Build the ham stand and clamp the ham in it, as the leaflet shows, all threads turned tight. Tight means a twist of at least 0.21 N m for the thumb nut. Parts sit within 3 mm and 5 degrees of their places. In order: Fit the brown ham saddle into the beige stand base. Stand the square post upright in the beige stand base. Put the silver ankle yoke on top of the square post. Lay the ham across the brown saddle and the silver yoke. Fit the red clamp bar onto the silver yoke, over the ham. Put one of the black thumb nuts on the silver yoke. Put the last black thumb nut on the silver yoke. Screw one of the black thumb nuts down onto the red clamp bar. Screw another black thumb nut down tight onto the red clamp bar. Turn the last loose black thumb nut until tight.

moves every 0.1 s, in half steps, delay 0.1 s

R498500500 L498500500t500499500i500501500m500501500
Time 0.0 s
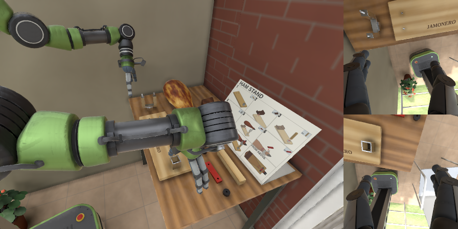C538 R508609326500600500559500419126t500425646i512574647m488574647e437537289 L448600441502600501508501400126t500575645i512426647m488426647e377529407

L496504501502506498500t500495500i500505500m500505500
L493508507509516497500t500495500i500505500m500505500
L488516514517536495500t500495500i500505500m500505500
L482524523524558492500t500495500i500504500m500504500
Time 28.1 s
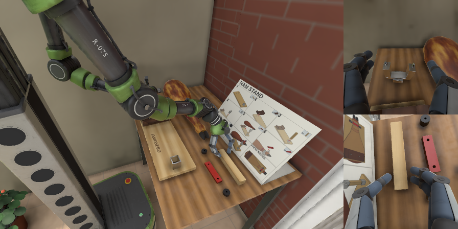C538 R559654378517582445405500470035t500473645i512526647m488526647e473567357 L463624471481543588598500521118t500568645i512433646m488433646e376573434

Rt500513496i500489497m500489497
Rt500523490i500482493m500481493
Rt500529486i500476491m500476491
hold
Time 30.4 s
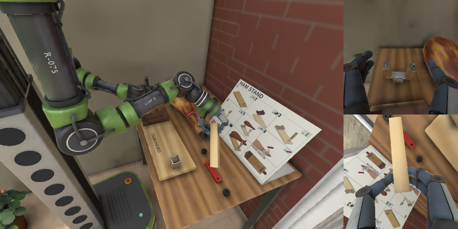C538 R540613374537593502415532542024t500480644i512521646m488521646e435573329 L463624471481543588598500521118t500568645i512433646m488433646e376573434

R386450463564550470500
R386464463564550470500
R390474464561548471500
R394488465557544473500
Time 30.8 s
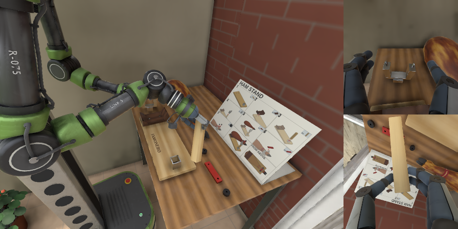C538 R522604369555581520437525573024t500480644i512521646m488521646e419567311 L463624471481543588598500521118t500568645i512433646m488433646e376573434

R402502466553540474500
R414520470546534479500
R431532475537528482500
R452536482524520488500
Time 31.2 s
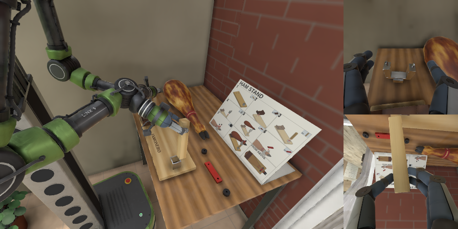C538 R506603364571565527458508590024t500480644i512521646m488521646e420558289 L463624471481543588598500521118t500568645i512433646m488433646e376573434

R472532487513512492500
R485522493507506497500
hold
hold
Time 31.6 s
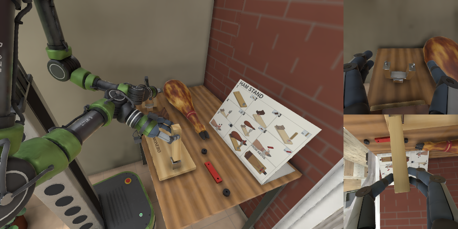C538 R500607362577557527466501594024t500480644i512521646m488521646e430556282 L463624471481543588598500521118t500568645i512433646m488433646e376573434

hold
Rt500526488i500476490m500476490
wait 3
R500502502
R499502504
hold
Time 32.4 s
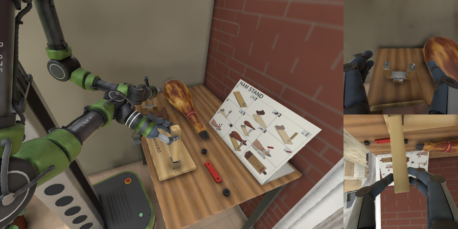C538 R500608362577557527467500594024t500480644i512521646m488521646e430556282 L463624471481543588598500521118t500568645i512433646m488433646e376573434

hold
hold
hold
R500506498502498502500
R500510498504496503500
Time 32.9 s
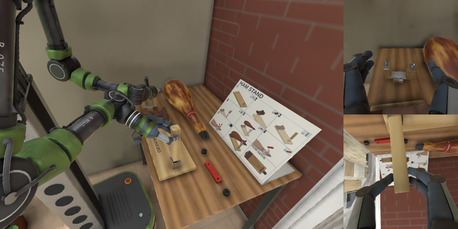C538 R500608362577557527467500594024t500480644i512521646m488521646e431557282 L463624471481543588598500521118t500568645i512433646m488433646e376573434

R503516496504494503500
R503522496504494503500
R503528496
R500534498
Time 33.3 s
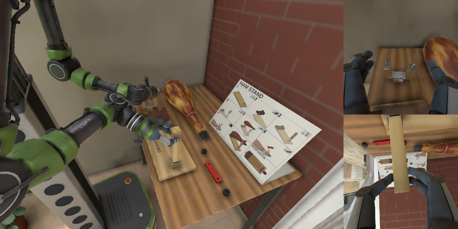C538 R500610362576558531464498593024t500480644i512521646m488521646e428556282 L463624471481543588598500521118t500568645i512433646m488433646e376573434

R500538500
R500538502
R500538500
R498536500t500524490i500477491m500478492
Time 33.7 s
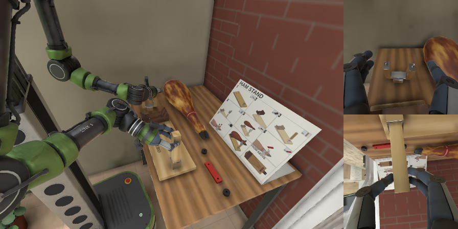C538 R501616362575558531463497593024t500480644i512521646m488521646e427556283 L463624471481543588598500521118t500568645i512433646m488433646e376573434

R498530500t500519493i500482493m500482494
R498522500t500515495i500484494m500485495
R500514500t500513496i500486495m500487496
Rt500511497i500488496m500489497
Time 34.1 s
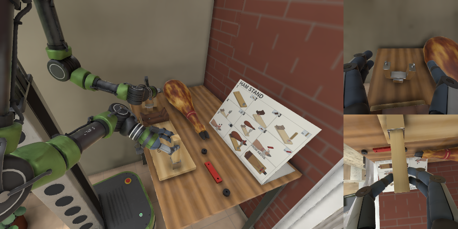C538 R501620362575558531463497593024t500479644i512520646m488521646e427557284 L463624471481543588598500521118t500568645i512433646m488433646e376573434

Rt500510498i500489497m500490497
Rt500509498i500490497
R500506500t500508498i500491497m500491497
Rt500507498i500492497m500492498
Rt500505498i500494498m500495498 L500504500
Rt500502500i500498500m500498500 L499516504
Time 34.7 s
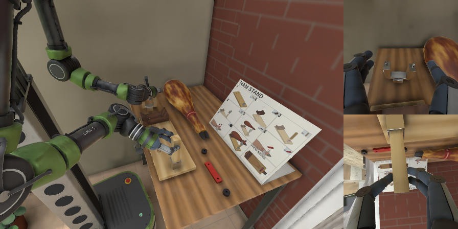C538 R500620362575558531463497593025t500478645i512520646m488521646e428557284 L463624471481543588598500521118t500568645i512433646m488433646e376573434

Rt500499500i500501500m500501500 L499532506
Rt500498500i500502500m500502500 L498554512
R498502500t500497500i500503500m500503500 L497572516t500495500i500505500m500505500
R494496499t500496500i500504500m500504500 L495580519t500487500i500513500m500513500
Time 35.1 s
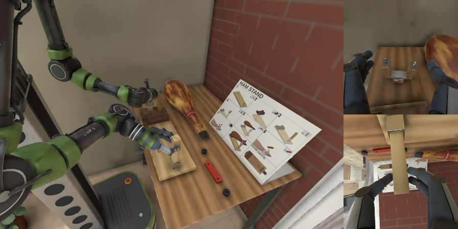C538 R501621362575558531463497593029t500476645i512522646m488522646e427557284 L463629472481542588598500521117t500568645i512433646m488433646e377573434

R487486496t500492500i500509500m500509500 L495576517t500488500i500513500m500512500
R477468490500498500500 L496560513500500500500t500495500i500501500m500501500
R470452485498494502500t500497500i500504500m500504500 L496542510t500490501i500508501m500507501
R480434489493486503500t500491500i500509500m500509500 Lt500477500i500519501m500518501
